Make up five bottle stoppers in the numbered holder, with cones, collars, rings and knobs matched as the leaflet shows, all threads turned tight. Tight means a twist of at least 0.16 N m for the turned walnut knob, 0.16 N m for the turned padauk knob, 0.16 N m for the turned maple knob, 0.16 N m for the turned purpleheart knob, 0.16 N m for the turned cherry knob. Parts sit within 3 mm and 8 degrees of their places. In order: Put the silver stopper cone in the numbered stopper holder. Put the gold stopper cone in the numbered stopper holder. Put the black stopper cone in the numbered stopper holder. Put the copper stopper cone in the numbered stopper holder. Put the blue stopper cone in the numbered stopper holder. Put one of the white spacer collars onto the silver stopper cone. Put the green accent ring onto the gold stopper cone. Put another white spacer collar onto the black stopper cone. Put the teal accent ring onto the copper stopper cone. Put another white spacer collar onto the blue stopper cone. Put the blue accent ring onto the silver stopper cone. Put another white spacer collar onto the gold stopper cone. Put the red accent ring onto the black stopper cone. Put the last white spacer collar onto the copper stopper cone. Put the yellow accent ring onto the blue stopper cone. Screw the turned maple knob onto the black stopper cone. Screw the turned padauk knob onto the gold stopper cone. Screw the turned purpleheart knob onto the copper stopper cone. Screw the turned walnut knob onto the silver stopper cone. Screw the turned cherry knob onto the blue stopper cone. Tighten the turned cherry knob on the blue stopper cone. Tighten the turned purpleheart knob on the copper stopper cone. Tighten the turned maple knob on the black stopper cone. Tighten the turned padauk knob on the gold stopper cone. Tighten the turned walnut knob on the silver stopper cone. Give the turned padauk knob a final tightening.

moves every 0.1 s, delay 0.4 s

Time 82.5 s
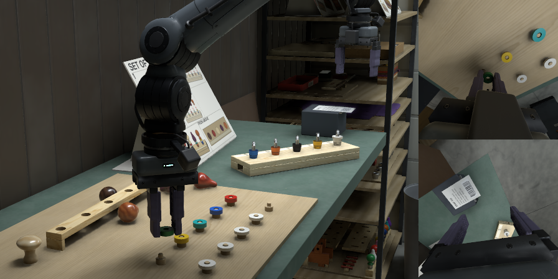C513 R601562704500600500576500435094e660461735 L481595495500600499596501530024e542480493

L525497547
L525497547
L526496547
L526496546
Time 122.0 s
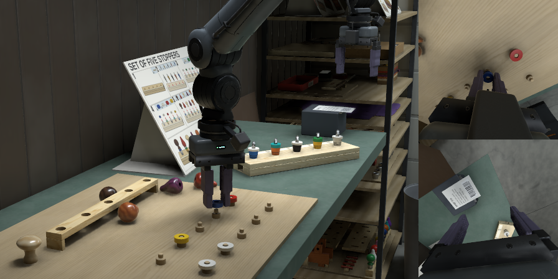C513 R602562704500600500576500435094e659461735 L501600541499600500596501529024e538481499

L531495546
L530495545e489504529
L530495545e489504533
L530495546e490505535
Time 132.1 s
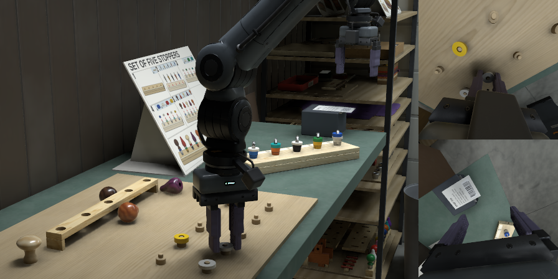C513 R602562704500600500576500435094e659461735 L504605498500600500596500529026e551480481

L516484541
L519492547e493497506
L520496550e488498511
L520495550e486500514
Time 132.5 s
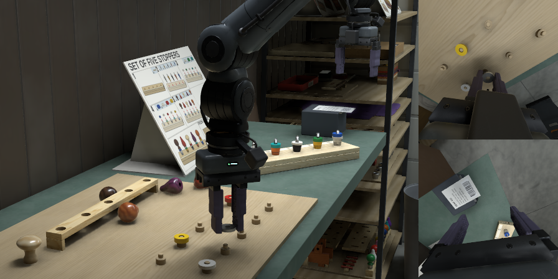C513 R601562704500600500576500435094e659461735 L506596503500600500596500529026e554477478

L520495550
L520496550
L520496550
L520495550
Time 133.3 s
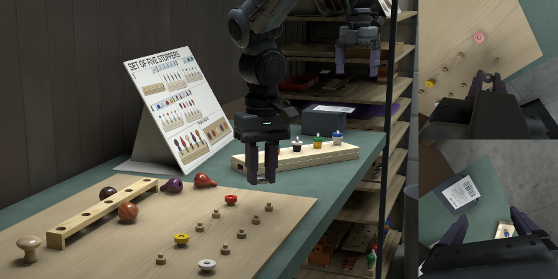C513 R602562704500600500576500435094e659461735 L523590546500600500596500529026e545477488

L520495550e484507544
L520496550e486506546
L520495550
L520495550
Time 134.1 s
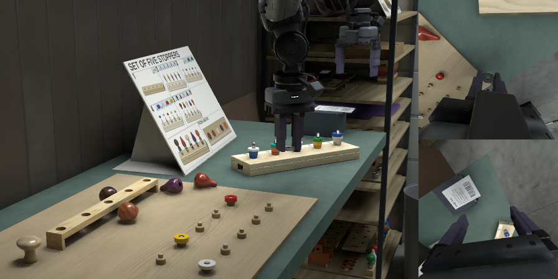C513 R602562704500600500576500435094e659461735 L542586590500600500596500529026e529482524

L520496550e509503550
L520495550e512500550
L520495550e515492553
L519495550e518491551
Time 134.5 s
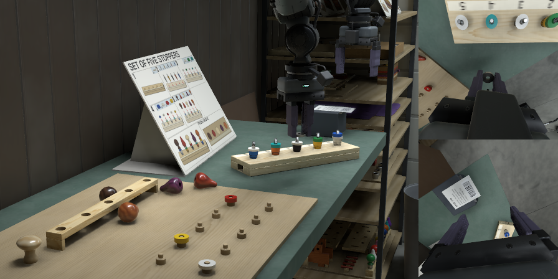C513 R601562704500600500576500435094e659461735 L550584613500600500596500529026e529484547

L518495545e520496544
L516497539
L510503526
L505508513
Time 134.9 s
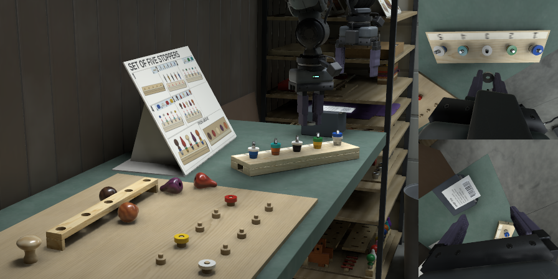C513 R602562704500600500576500435094e659461735 L560582635500600500596500529026e534484570

L502507505
hold
hold
hold
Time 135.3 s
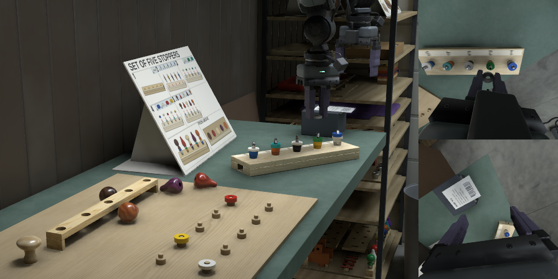C513 R602562704500600500576500435094e659461735 L565582650500600500596500529026e543483586

hold
L501507499
L502514499
L502516499
L501515499
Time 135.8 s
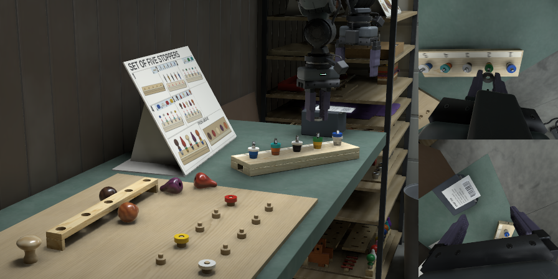C513 R602562704500600500576500435094e659461735 L566583650500600500596500529026e544485587

L500513499
L500511500
L500510501
L501509500
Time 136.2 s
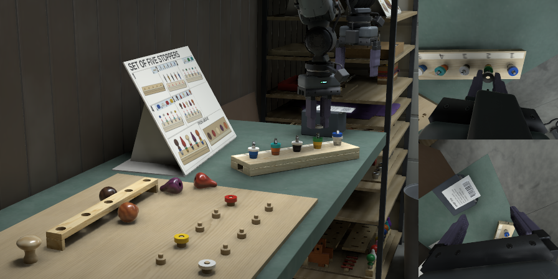C513 R602562704500600500576500435094e660461735 L566589650500600500596500529026e545488588

L501505499
hold
L499500500
hold
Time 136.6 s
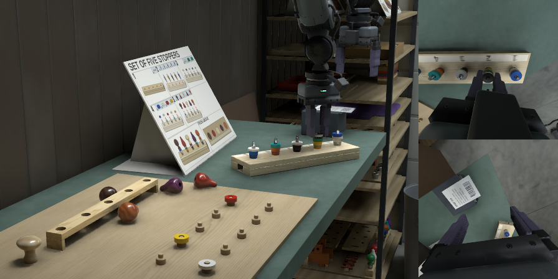C513 R602562704500600500576500435094e659461735 L566594650500600500596500529026e546491588

L500500500500500500512
hold
hold
hold
hold
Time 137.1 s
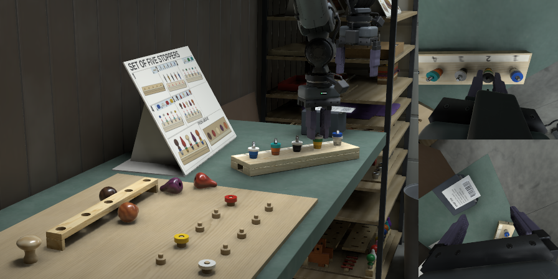C513 R602562704500600500576500435094e659461735 L567595650500600500596500529026e546492588

hold
hold
hold
L499491500
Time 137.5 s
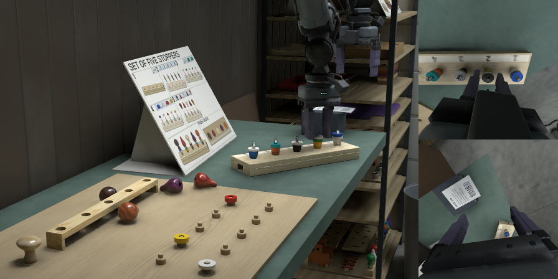C513 R602562704500600500576500435094e660461735 L567595650500600500596500529038e546492588

L498483497e493487496
L491483485
L484488473
L477495463
L474500459
L473503457e481493459
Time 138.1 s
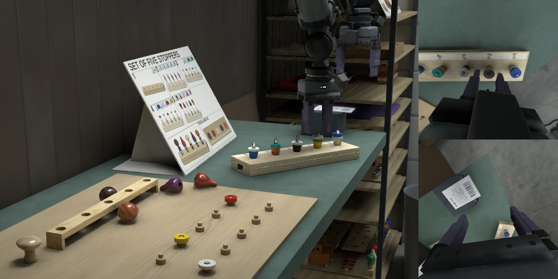C513 R602562704500600500576500435094e660461735 L566590649500600500596500529038e545489587

L473503456e484493459
L473503456e486493456
L473503456e489493457
L473502457
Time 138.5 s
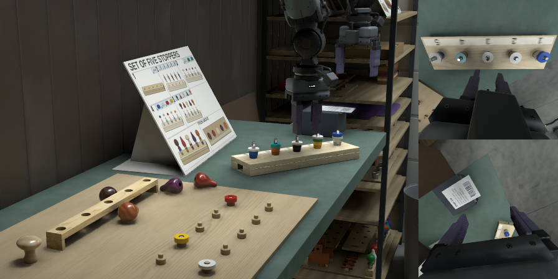C513 R602562704500600500576500435094e660461735 L555588632500600500596500529038e536486572

L474502457
L474503457
L473503457e499491460
L472502457
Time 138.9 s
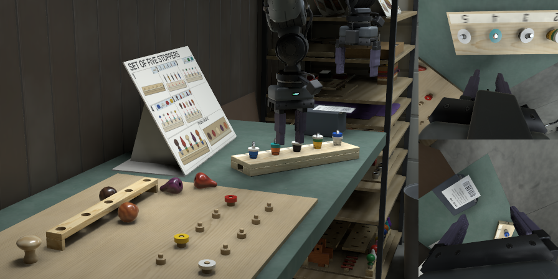C513 R602562704500600500576500435094e660461735 L543589612500600500596500529038e529483553

L473502456
L474503456
L473503457e507494466
L473502458e507493471
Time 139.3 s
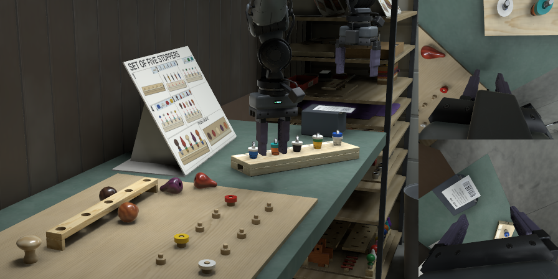C513 R602562704500600500576500435094e660461735 L531591593500600500596500529038e528480535

L474502458e508494472
L476503461e508497476
L480504467e507499482
L487509480e503502493
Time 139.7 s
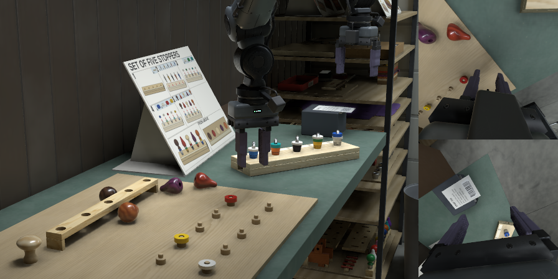C513 R602562704500600500576500435094e660461735 L519592574500600500596500529038e530477518

L495512491e502509498
L499508498
L499503499
hold
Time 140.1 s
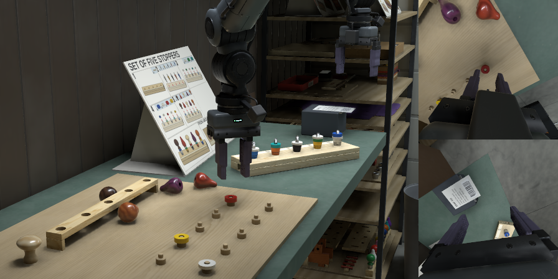C513 R601562704500600500576500435094e660461735 L509593558500600500596500529038e533476508

hold
L501509501
L501517502
L501519502
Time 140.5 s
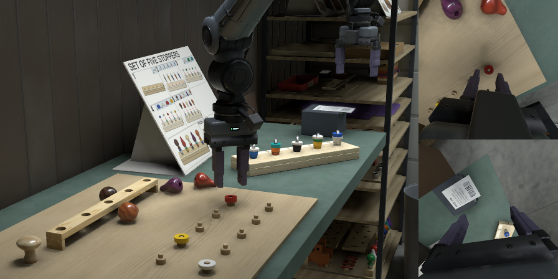C513 R602562704500600500576500435094e659461735 L508596557500600500596500529038e534478507

L500516501
L500509500
hold
L500500500
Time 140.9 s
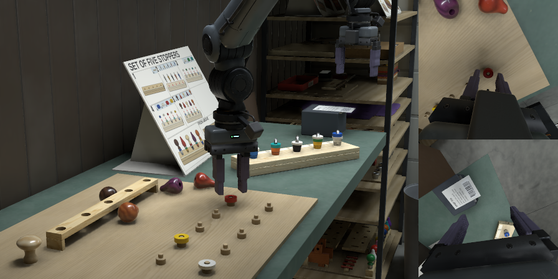C513 R602562704500600500576500435094e659461735 L509601558500600500596500529038e534480509

L500500501500500500462
hold
hold
hold
hold
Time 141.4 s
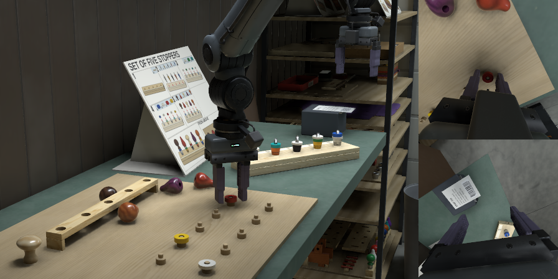C513 R601562704500600500576500435094e659461735 L509605558500600500596500529038e533483510

hold
hold
hold
L500491500
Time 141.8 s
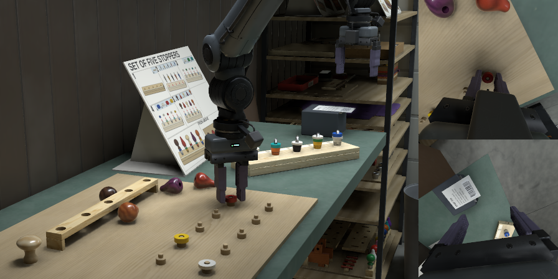C513 R602562704500600500576500435094e659461735 L509605558500600500596500529025e533483511

L501481502
L505475511
L511475522e496488505
L517481533e493492515
L521489541e491498525
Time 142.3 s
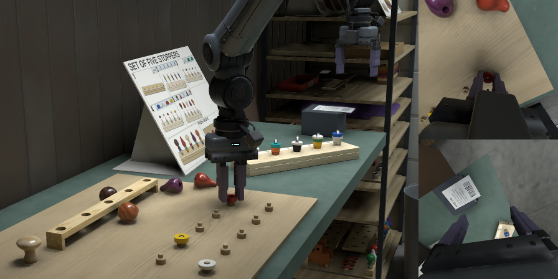C513 R602562704500600500576500435094e659461735 L509602558500600500596500529024e534481509

L524493545e491501530
L523492546e492502532
L523492545e493502535
L523493545
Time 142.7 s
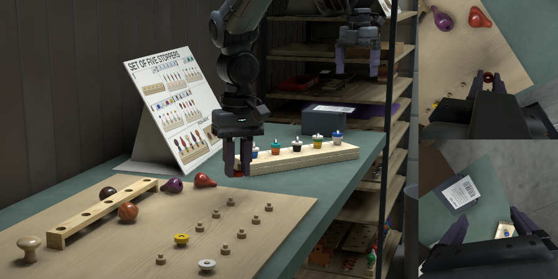C513 R601562704500600500576500435094e659461735 L513593567500600500596500529024e532478512

L523493545
L523493544
L522492545e500502541
L522492546e502500543
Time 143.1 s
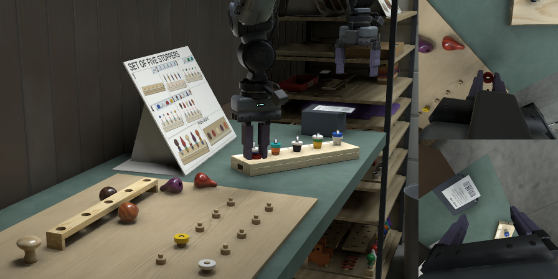C513 R601562704500600500576500435094e659461735 L524589587500600500596500529024e528478526

L523492545e505502543
L523492545e507501541
L523492545e510501542
L522492544e512500541
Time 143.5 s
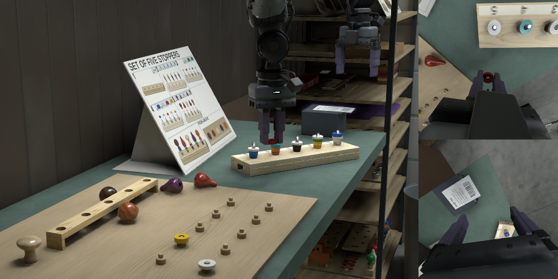C513 R602562704500600500576500435094e659461735 L534586607500600500596500529024e528480543

L521493540
L517496533
L511502522
L506508512
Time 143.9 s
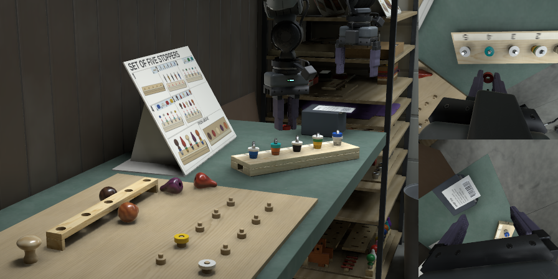C513 R602562704500600500576500435094e659461735 L544583627500600500596500529024e531481563

L502507504
hold
hold
hold
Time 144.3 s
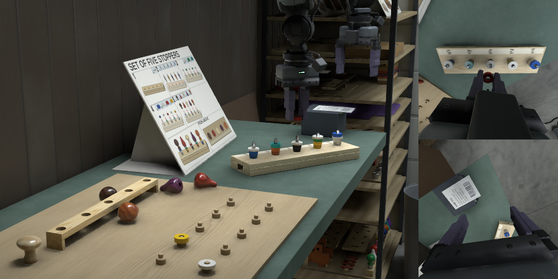C513 R602562704500600500576500435094e659461735 L552581641500600500596500529024e537482577

L500508500
L500516500
L501517499
L501515499
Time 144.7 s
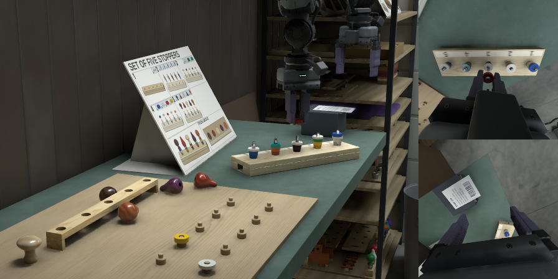C513 R601562704500600500576500435094e660461735 L552583642500600500596500529024e537483578

L500513500
L500512500
L500511500
L500510500
